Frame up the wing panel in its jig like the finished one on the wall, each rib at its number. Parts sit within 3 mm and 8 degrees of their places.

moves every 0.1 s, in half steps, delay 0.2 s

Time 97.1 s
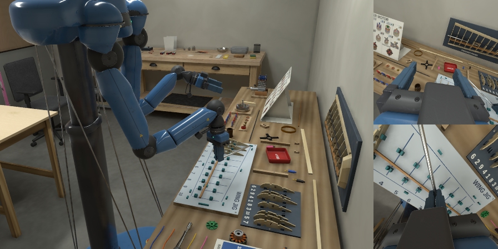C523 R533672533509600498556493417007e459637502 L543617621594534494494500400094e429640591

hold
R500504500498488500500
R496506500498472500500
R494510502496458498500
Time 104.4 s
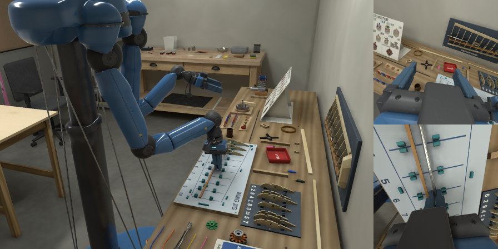C523 R533687542512599496594488468007e458637504 L543617621594534494494500400094e429640591

R510500531
R510498531
R513498539
R515500545
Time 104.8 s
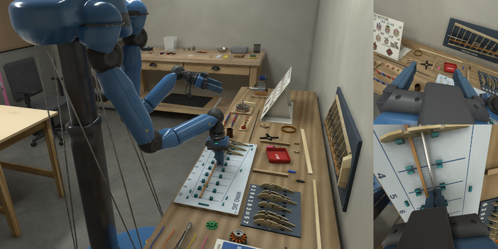C523 R537687551512599496594488468007e463634509 L543617621594534494494500400094e429640591

R517500545
R513498537
R510498529
R510498529
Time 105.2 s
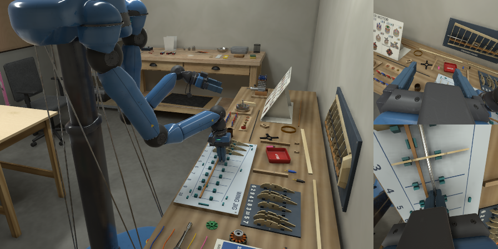C523 R540687560512599496594488468007e469631515 L543617621594534494494500400094e429640591

R510498533
R510498529
R507500520
hold
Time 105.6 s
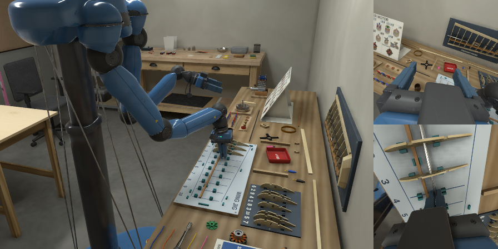C523 R542687568512599496594488468007e473627521 L543617621594534494494500400094e429640591

hold
hold
hold
R500500500500500500510
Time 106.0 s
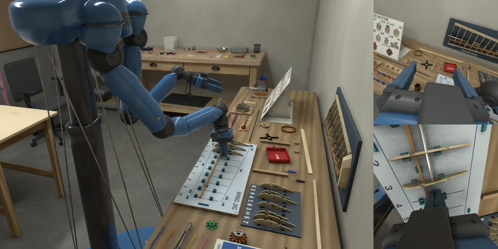C523 R543687570512599496594488468007e474626522 L543617621594534494494500400094e429640591

R500500500500500500507
hold
hold
hold
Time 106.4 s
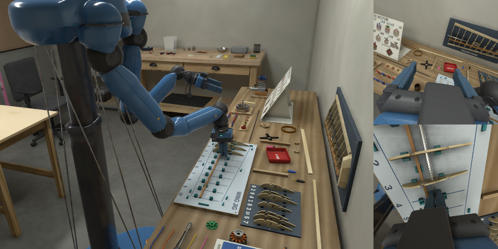C523 R543687570512599496594488468013e474626522 L543617621594534494494500400094e429640591

hold
hold
hold
hold
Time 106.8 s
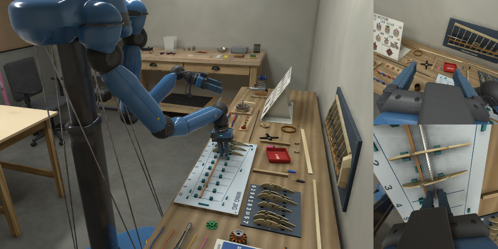C523 R543687570512599496594488468017e474626522 L543617621594534494494500400094e429640591

hold
hold
R498476500
R498454500
R501446488502508502500
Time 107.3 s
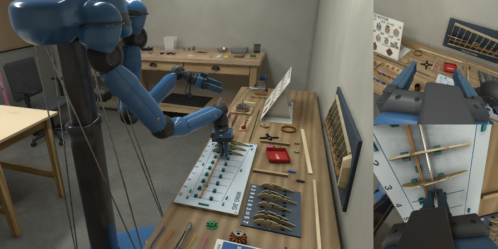C523 R543687570512599496594488468014e474626522 L543617621594534494494500400094e429640591

R508448469502518502500
R522460440504532502500
R533472418506546502500
R540482407506552504500
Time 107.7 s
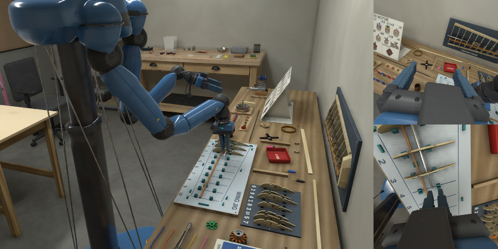C523 R544675565511599497590489459014e474627520 L543617621594534494494500400094e429640591

R542488405504552504500
R542492407504552502500
R540492407504552502500
R540490405504552504500
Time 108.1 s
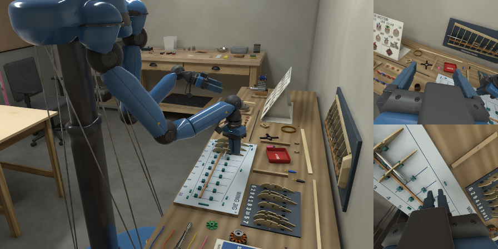C523 R553672545508600498568493427014e478627513 L543617621594534494494500400094e429640591

R540490405504552504500
R542492405502552502500
R542492405502552502500
R542490407502552502500
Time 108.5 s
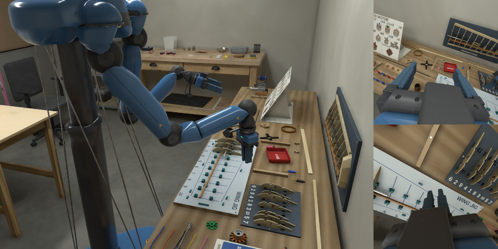C523 R562670524504600499533498406014e483626505 L543617621594534494494500400094e429640591

R540494407502552504500
R540498407502552504500
R538504411502550502500
R529520432500538502500
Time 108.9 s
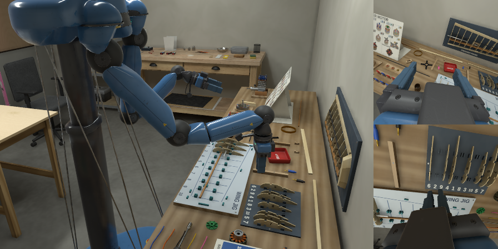C523 R572668503501600500493500400014e491622497 L543617621594534494494500400094e429640591

R519532457500524502500
R509532479500512500500
R502526496
R498514502
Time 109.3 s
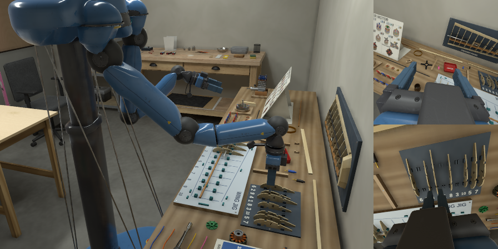C523 R578673489500600501468501405014e498616490 L543617621594534494494500400094e429640591

hold
R500500500
hold
hold
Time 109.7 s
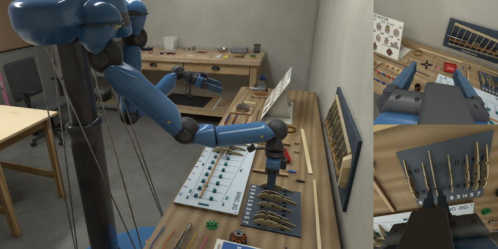C523 R578676489500600500467500406014e498616490 L543617621594534494494500400094e429640591

hold
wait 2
R500516500
R500534500
R500540500
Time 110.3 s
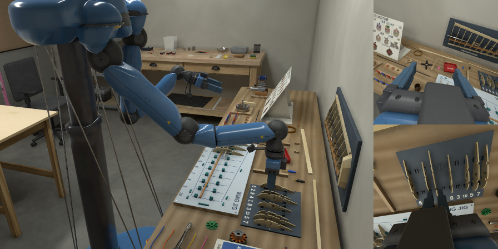C523 R578677489500600500467500405014e498616490 L543617621594534494494500400094e429640591

R500538500
R498530502
R498520502
R500510500
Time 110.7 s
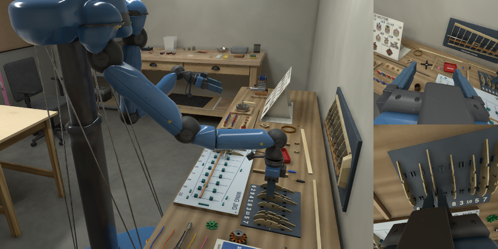C523 R578685489500600500467500405014e498615490 L543617621594534494494500400094e429640591

hold
hold
R500498500498500500486
hold
hold
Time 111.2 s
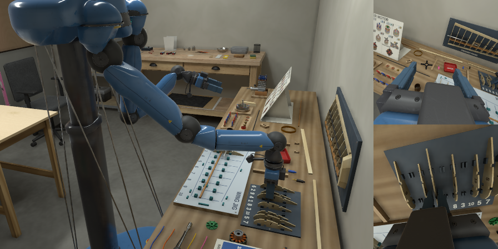C523 R578687489500600500467500405014e499615490 L543617621594534494494500400094e429640591

hold
hold
hold
R500478500
R500456500
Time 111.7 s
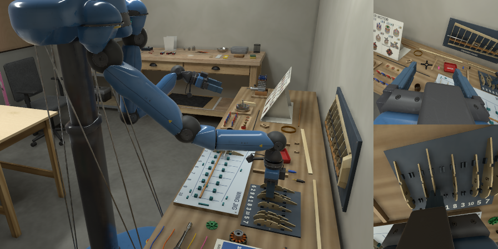C523 R578687490500600500467500405003e499615490 L543617621594534494494500400094e429640591

R496442506
R489438517
R475448546
R463464575
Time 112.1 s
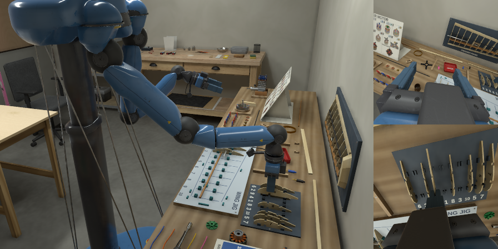C523 R578679490500600500467500405003e497616490 L543617621594534494494500400094e429640591

R454480591
R450488598
R450492598
R450494596
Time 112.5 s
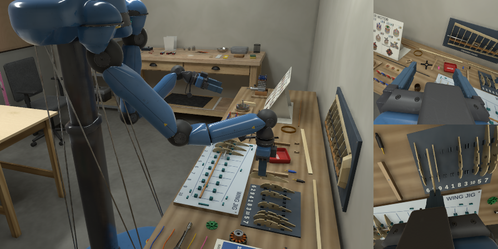C523 R570670504500600499467499405003e491622496 L543617621594534494494500400094e429640591

R450496596
R450496598
R452494597
R452494597
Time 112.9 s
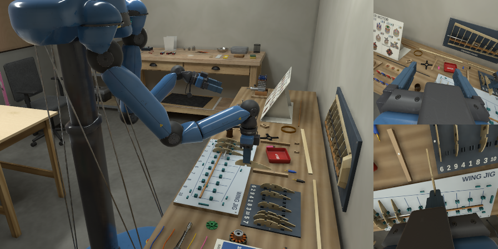C523 R557669529500600499467499405003e482626507 L543617621594534494494500400094e429640591

R450496596
R450496596
R452502595
R456512589
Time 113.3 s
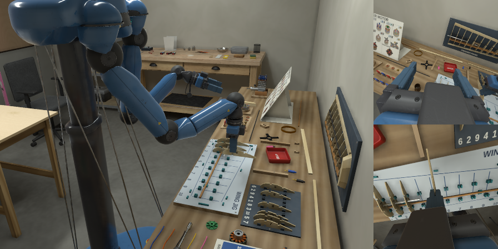C523 R548668548500600499467499405003e478627513 L543617621594534494494500400094e429640591

R466528564
R481542539
R491544517
R498536502
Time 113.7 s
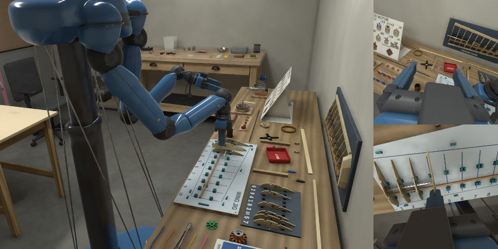C523 R538671566500600499467499405003e475626520 L543617621594534494494500400094e429640591

R500520498
hold
hold
hold
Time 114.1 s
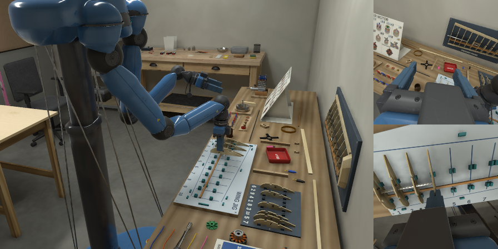C523 R537679568500600500467500405003e474627520 L543617621594534494494500400094e429640591

R500500500
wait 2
R500504500
R500510500
R500514500
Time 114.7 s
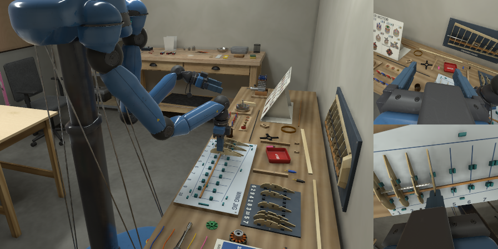C523 R537679568500600500467500405003e474627520 L543617621594534494494500400094e429640591

R500514500
R498514500
R498516500
R500514500
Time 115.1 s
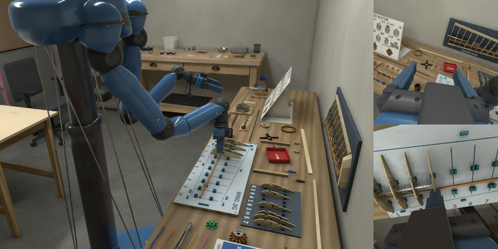C523 R537681568500600500467499405003e474627520 L543617621594534494494500400094e429640591

R500512500
R500508500
hold
hold
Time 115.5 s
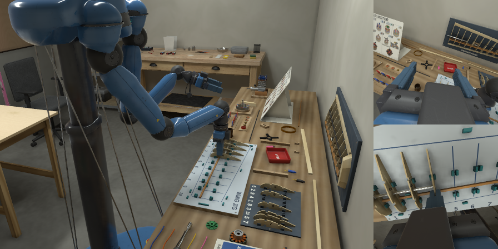C523 R537685568500600500467500405003e474627520 L543617621594534494494500400094e429640591

R500502500502500500512
hold
hold
hold
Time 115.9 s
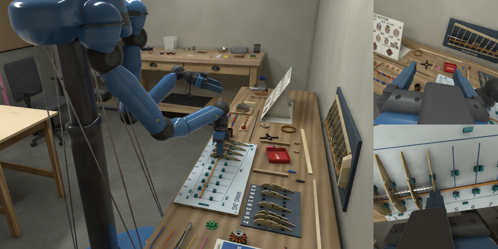C523 R537685568500600500467500405003e474627520 L543617621594534494494500400094e429640591

hold
hold
hold
hold
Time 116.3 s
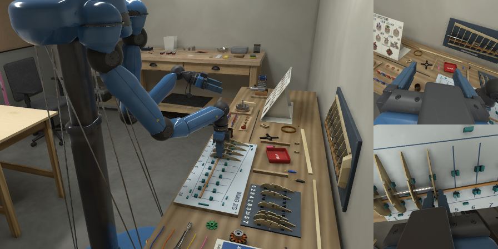C523 R537685568500600500467500405015e474627520 L543617621594534494494500400094e429640591

R500476498
R501456492
R508454465498500498500
R516462435498500496500
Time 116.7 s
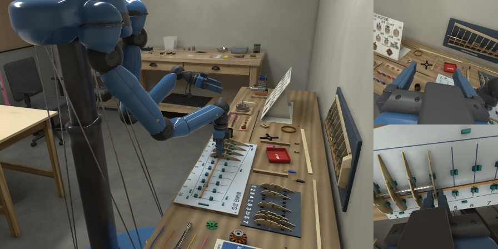C523 R537682568500600501467501405015e474627520 L543617621594534494494500400094e429640591

R522472412498500494500
R525482398498500494500
R525490394498500494500
R525494394495500492500
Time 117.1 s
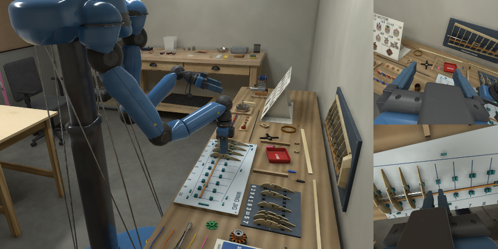C523 R541674553504600499468500405015e472630514 L543617621594534494494500400094e429640591

R527494396495500492500
R527494396495500492500
R527494394497500492500
R525496394498500494500
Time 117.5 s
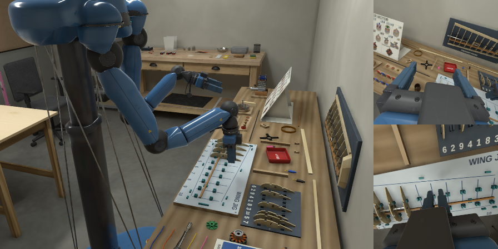C523 R547672529509600497468500405015e470633504 L543617621594534494494500400094e429640591

R527494396496500494500
R527494396495500492500
R527494396497500492500
R525494396497500492500
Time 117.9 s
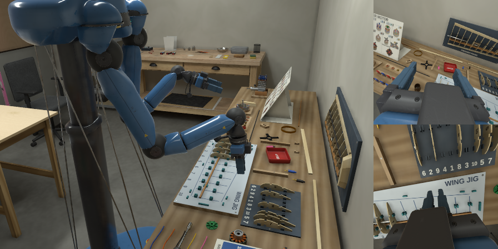C523 R553671506514599495468500405015e469634497 L543617621594534494494500400094e429640591

R527494396495500492500
R527496394495500492500
R527500396497500492500
R527506400498500494500
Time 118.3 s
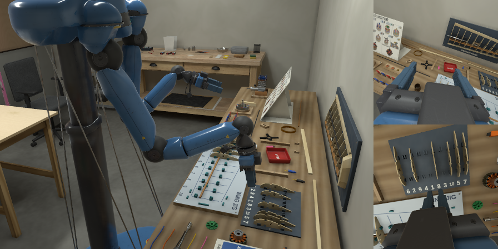C523 R560670482520598494468500405015e470634490 L543617621594534494494500400094e429640591

R525520420498500494500
R520530445
R514532473498500498500
R509524491
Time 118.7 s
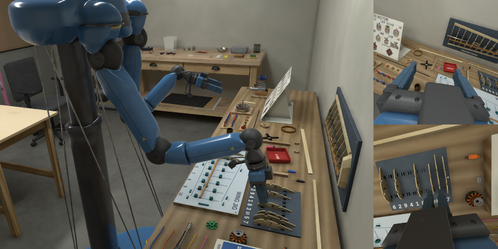C523 R566675461524597493468501405015e475632482 L543617621594534494494500400094e429640591

R504514500
hold
hold
hold
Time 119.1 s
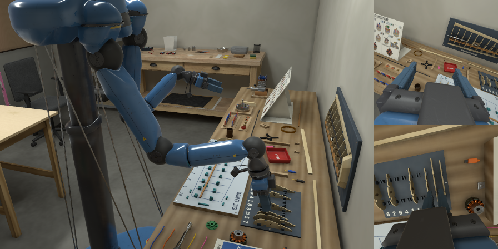C523 R567678460525597492468500405015e475631482 L543617621594534494494500400094e429640591

hold
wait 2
R504516500
R508534497
R510540495
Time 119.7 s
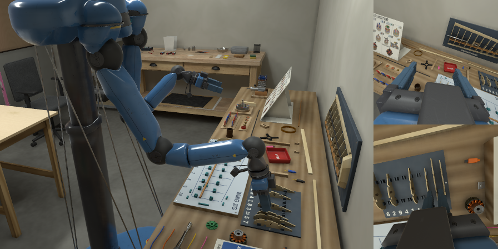C523 R567678460525597492468500405015e475631482 L543617621594534494494500400094e429640591

R510538495
R508530497
R506520500
R502508500
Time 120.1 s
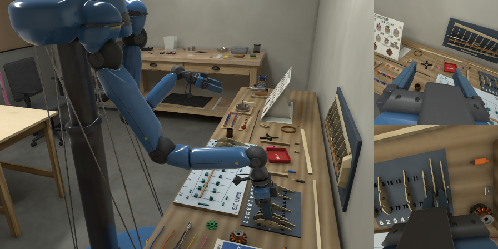C523 R569687459524597492468500405015e477630481 L543617621594534494494500400094e429640591

hold
R500498500500500500486
R500500500
hold
hold
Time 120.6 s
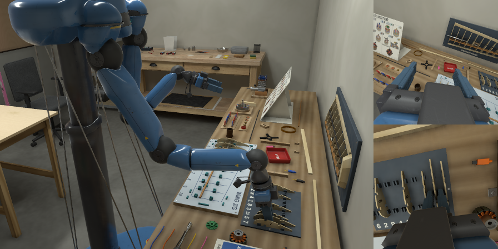C523 R570689459525597492468500405015e477630481 L543617621594534494494500400094e429640591

hold
hold
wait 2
R500476500
R500454500
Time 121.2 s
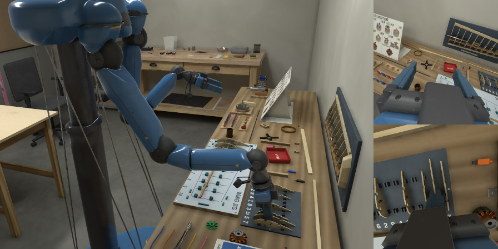C523 R570689459525597492468500405003e477630481 L543617621594534494494500400094e429640591

R496442506
R493438518
R483450549
R471468580
